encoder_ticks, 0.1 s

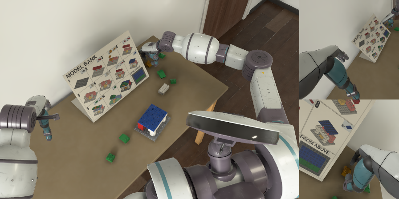R joints 121 25 -92 76 71 -51 27, 933 22 29, 0 0 -100, 86 52 0, 21, tips 24 30 133, 25 87 135, 8 55 93. L joints 111 108 -48 122 98 -75 18, 498 552 332, 0 1 -100, -100 0 0, 119, tips 22 14 152, 30 -130 154, 6 -130 154. Torso joints 287. Base. Camera -93 308 1240, 53 -15 -84, -28 -96 0
3423,2330,1000,2916,2854,1471,2354,21,24,30,133,25,87,135,8,55,93,3310,3279,1501,3437,3158,1191,2257,119,22,14,152,30,-130,154,6,-130,154,287,0,0,2048

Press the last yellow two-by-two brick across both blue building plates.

3407,2327,998,2914,2838,1483,2361,18,24,33,134,25,84,135,9,55,93,3310,3280,1500,3437,3159,1191,2257,119,22,14,152,30,-130,154,6,-130,154,287,0,0,2048
